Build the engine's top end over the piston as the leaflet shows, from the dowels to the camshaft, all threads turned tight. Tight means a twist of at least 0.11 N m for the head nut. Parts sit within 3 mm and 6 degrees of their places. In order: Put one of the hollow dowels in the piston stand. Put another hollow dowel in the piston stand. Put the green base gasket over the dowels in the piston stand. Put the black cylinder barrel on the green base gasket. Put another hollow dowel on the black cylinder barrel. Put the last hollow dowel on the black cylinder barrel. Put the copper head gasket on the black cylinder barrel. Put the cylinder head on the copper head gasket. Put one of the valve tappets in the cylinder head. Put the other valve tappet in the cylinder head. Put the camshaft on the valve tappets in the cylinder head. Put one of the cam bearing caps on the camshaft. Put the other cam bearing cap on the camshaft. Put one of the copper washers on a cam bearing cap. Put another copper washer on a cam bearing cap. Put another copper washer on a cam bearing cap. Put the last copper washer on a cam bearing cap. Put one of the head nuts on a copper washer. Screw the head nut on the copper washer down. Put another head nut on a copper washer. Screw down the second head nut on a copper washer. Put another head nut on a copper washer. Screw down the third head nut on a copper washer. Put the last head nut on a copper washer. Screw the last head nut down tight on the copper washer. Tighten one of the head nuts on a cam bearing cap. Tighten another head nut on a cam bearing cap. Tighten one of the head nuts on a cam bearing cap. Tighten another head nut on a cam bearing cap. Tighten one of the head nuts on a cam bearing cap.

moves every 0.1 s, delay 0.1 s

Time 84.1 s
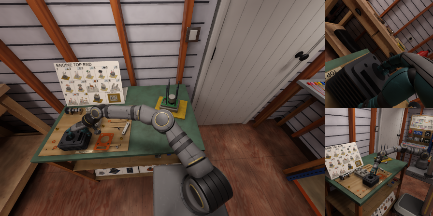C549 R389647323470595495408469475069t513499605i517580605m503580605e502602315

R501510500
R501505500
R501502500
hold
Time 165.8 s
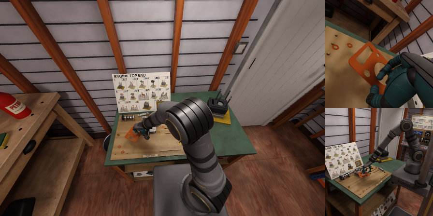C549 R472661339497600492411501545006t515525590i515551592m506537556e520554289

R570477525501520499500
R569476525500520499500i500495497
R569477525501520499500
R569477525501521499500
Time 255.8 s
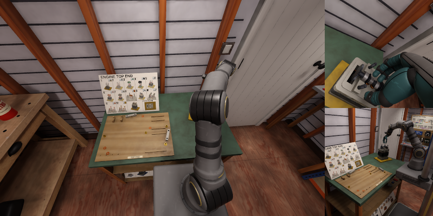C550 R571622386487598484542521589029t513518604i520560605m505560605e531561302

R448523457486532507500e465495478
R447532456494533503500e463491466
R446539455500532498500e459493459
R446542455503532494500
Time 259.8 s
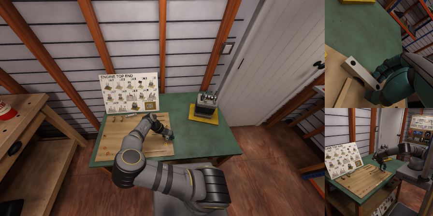C550 R509681341500600499598500478023t513521604i520557605m505557605e475597275

Rt500504500i500495500m500495500
Rt500504500i500495500m500495500
Rt500504500i500494500m500495500
Rt500499500i500494500m500499500
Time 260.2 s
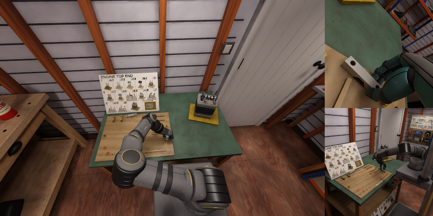C550 R509681341500600499598500478014t513525605i520552606m505551606e475597275

Rt500505499i500498499m500498499
Rt501514496i499496498m500495497
Rt502521492i498493496m500491495
Rt502521492i498491496
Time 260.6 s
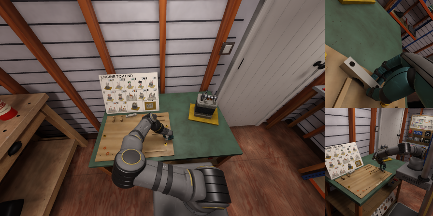C550 R509681341500600499598500478012t513526604i520550605m505550605e475597275

Ri498490496m499490495
Rt502519493
hold
Rm500490496
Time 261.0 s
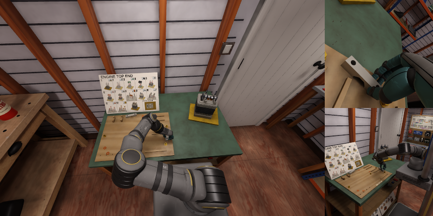C550 R509681341500600499598500478011t513527604i519550605m505550605e475597275

hold
hold
R501494500
R501487501
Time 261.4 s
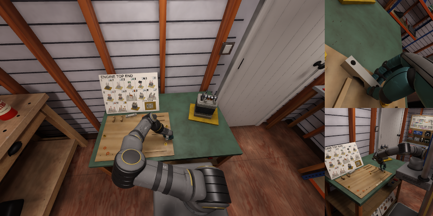C550 R509681341500600499598500478011t513527604i519550605m506550605e475597275

R503480501
R506477503
R516473509
R527469516
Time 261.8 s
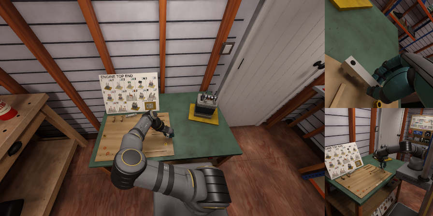C550 R510674341500600499598500479011t513527604i519550605m506550605e476594274

R539463523
R546458527
R550454529e513485524
R551453530
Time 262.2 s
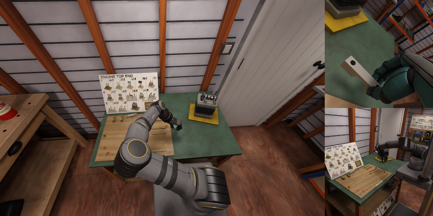C550 R523661349500600499598500478011t513527604i519550605m506550605e479588279

R552452530
R552452530
R552452530
R552453530
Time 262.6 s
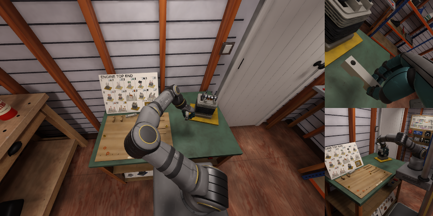C550 R539644358499600499598500479011t513527604i519550605m506550605e484582288

R552453530
R553454529
R554458531
R556465532500501500500
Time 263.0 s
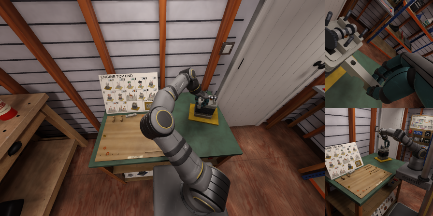C550 R557627368500600499598500479011t513527604i519550605m506550605e495578300

R558478533
R558489533
R552498529
R542502524
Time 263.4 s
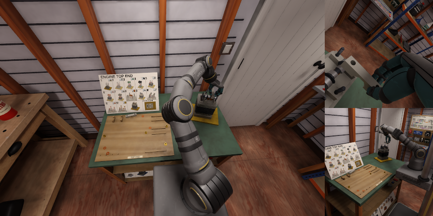C550 R576620380500600498598500478011t513527604i519550605m506550605e511579313

R527507516
R514512509
R504511503
hold
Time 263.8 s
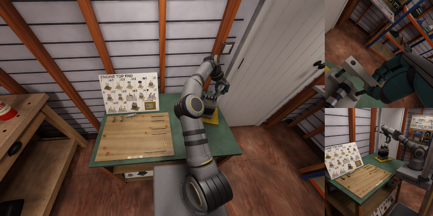C550 R586623385500600498598500478011t513527604i519550605m506550605e523583320

hold
hold
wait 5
R500502500500500499500
R501505500499500499500
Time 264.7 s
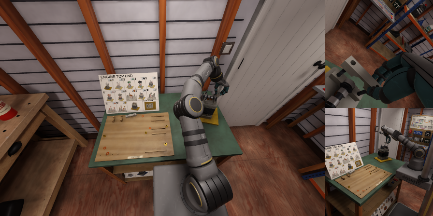C550 R585623385500600499598500478011t513527604i519550605m506550605e522584320

R501506500
R501506499
R500506499
R500506500
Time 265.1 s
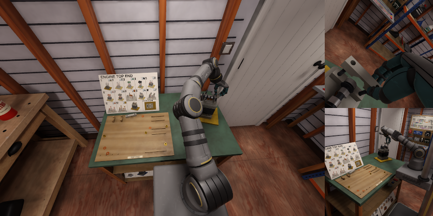C550 R586626385501600498598499478011t513527604i519550605m506550605e522584320

hold
R501502500
hold
hold
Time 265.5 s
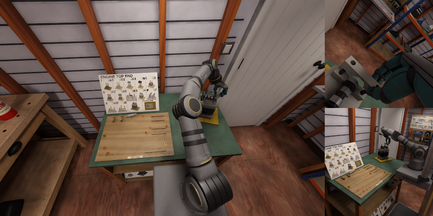C550 R586627385500600498598499478011t513527604i519550605m506550605e522585320

hold
R500506500
R500512500
R500515500e495508503
R501512500
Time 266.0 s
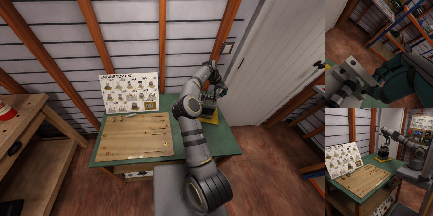C550 R586629385501600498598499478011t513527604i519550605m506550605e521585320

R501508500t501519493i499491497m498489495
R500507500
R500506500
R500506500m500490496
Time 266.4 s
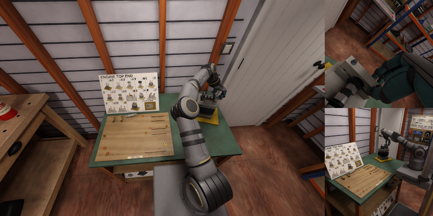C550 R588633386501600498597499478011t513527604i520550605m504550605e521588322

R500504500
hold
hold
hold
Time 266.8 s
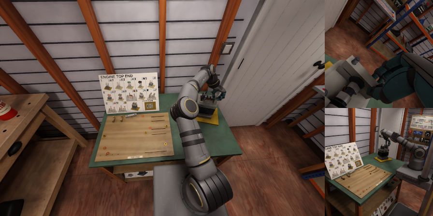C550 R588635386501600498597499478011t513527604i520550605m504550606e521589323

Rt500510497i500495499m500495498
Rt500499500i500499500m500499500
Ri500501500m500501500
Rt500499500i499502500m500502500
R500500500t500499500i500502500m500502500
Rt500498500i500503500m500503500
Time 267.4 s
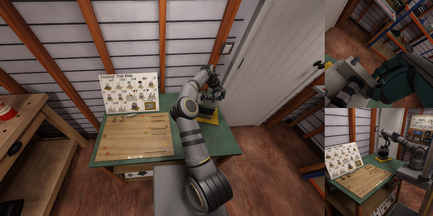C550 R588635386501600498597499478015t513525604i520553606m504552606e521589323

Rt500496500i500504500m500505500
Rt500497500m501504499
hold
hold
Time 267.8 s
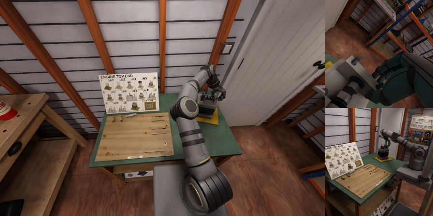C550 R588635386501600498597499478022t513522604i520556606m505557605e521589323

R501497500
R501493500
R501487500
R501483499
R500480499
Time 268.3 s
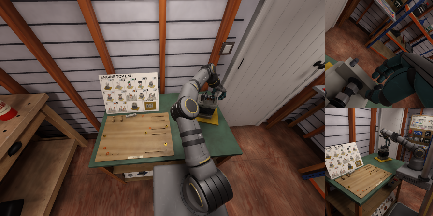C550 R588633386501600498597499478023t513521604i520557606m505557605e522588322

R500480500
R500484500
R501491500
R501496500
